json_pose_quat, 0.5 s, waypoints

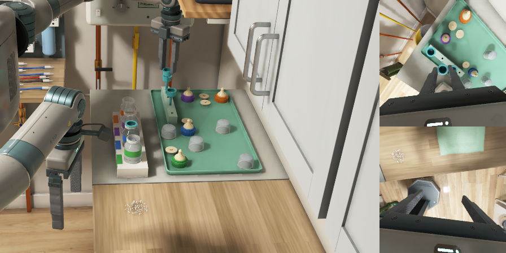R 375 -280 184, 0 0 -100, 0 -100 0, 128. L 482 557 161, 0 0 -100, 90 -44 0, 35. Base. Camera 716 -1343 1052, -6 86 -51, 99 12 8
{"right": {"position": [0.375, -0.280, 0.184], "rotation": [0.000, 1.000, 0.000, -0.001], "gripper": 0.128}, "left": {"position": [0.482, 0.557, 0.161], "rotation": [0.002, 0.847, 0.531, 0.001], "gripper": 0.035}, "base": [0.000, 0.000, 0.000]}

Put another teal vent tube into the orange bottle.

{"left": {"position": [0.394, 0.411, 0.225], "rotation": [0.000, 0.848, 0.531, -0.002], "gripper": 0.032}}
